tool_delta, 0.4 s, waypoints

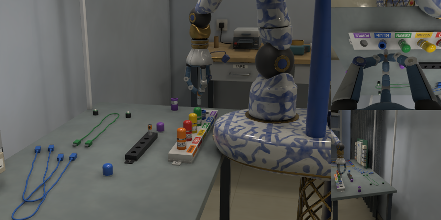R 112 355 1475, -1 100 0, -72 0 -69, 9, tips 0 -12 145, 11 6 145, -11 6 145. Base. Camera 489, -1 28 96, 100 2 0

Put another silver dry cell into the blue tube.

R499486507502501500491t500510495i487493492m513493492 B500500500
